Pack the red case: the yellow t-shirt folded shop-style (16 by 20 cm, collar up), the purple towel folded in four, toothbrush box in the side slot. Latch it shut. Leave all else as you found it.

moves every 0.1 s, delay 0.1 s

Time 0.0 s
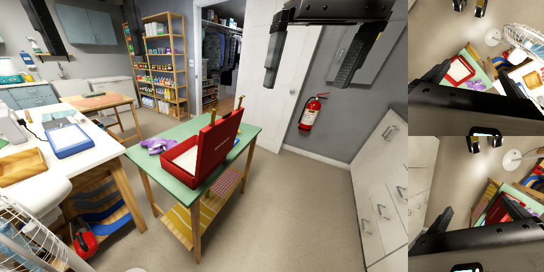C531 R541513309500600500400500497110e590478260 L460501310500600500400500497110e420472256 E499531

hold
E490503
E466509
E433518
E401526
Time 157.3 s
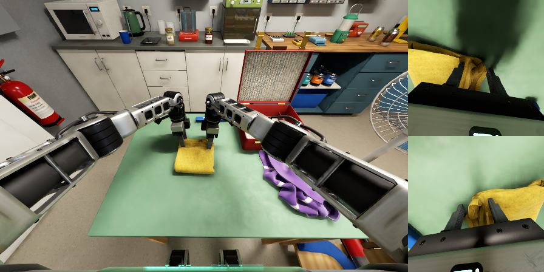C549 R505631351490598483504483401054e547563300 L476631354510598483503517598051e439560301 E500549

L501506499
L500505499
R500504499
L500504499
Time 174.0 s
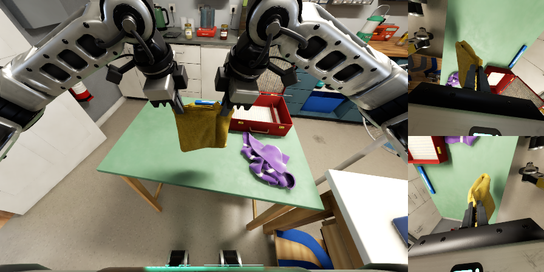C549 R513560323484595526504527404006e587537300 L484560325516596525504474597005e411537299 E500549

B500500457
B500500466
B500500475
L499500500 B500500485
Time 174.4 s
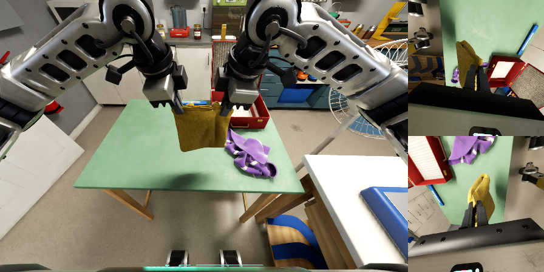C549 R513560323484595526504527404006e587537300 L483560325516596525504474596005e410537299 E500549

R499500500
R499500500 L499500500
hold
hold
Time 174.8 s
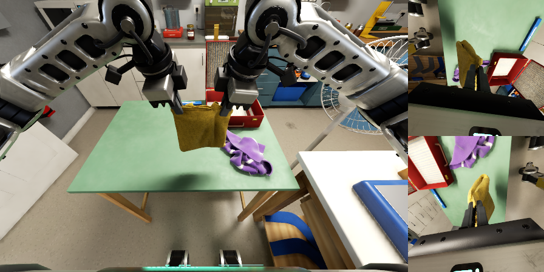C549 R513560323484595526504527404006e586537300 L483560325516596525504474596005e410538299 E500549

hold
hold
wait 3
B505500500
B516500501
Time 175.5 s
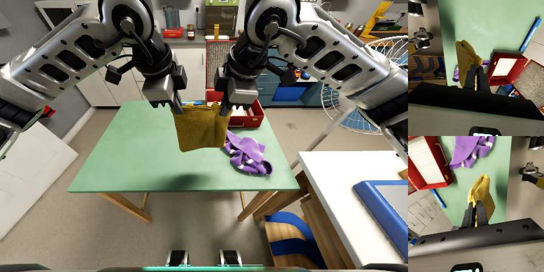C549 R513560323484595526504527404006e586537301 L483560325516595525504474596005e410538299 E500549

B531500502
B544500502
B553500502
B556500502
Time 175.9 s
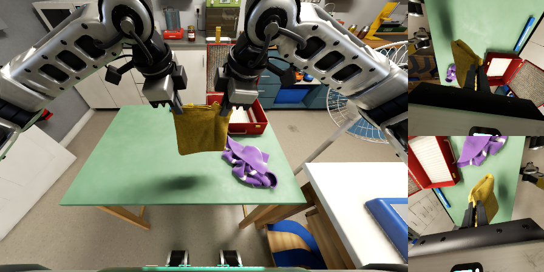C549 R513560323485595526504527404006e587537297 L483560325516595525504474596005e410538296 E500549

B552500502
B544500502
B532500502
B517500501
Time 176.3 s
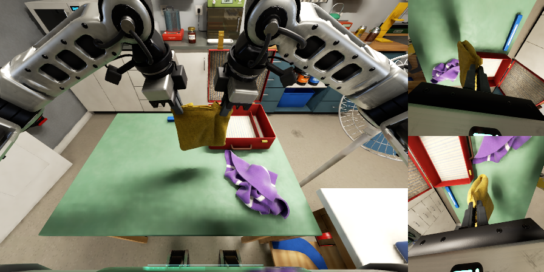C549 R513560323484595525504526404006e586537299 L483560325516596525504474597005e410537298 E500549

hold
hold
hold
hold
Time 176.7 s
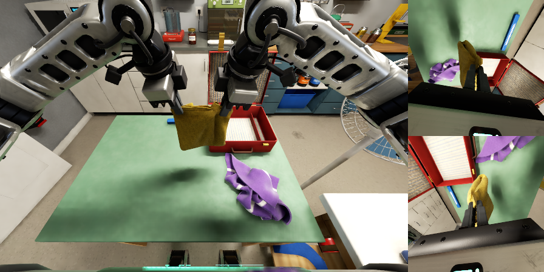C549 R512560323484595526504527404006e586537300 L483560325516595525504474596005e410538299 E500549

hold
hold
hold
hold
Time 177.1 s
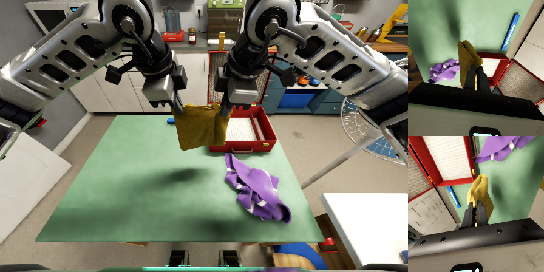C549 R513560323484595526504527404006e586537300 L483560325516596525504474596005e410538299 E500549

hold
hold
hold
hold
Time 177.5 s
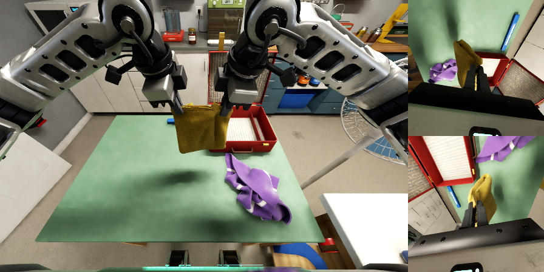C549 R513560323484595526504527404006e586537300 L483560325516596525504474596005e410538298 E500549

hold
hold
hold
hold
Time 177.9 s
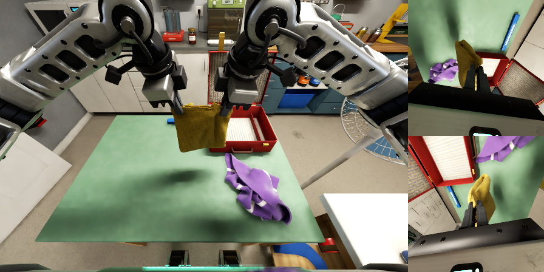C549 R513560323484595526504527404006e586537300 L483560325516596525504474596005e410538298 E500549

hold
hold
hold
hold
